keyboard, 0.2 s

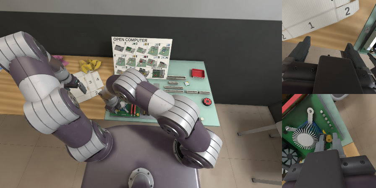R -164 762 298, 1 100 -1, -42 0 -91, 21. L -400 656 383, 0 100 1, 100 0 -5, 94. Base. Camera 808, 0 88 48, 100 0 0

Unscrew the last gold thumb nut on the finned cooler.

R> f1
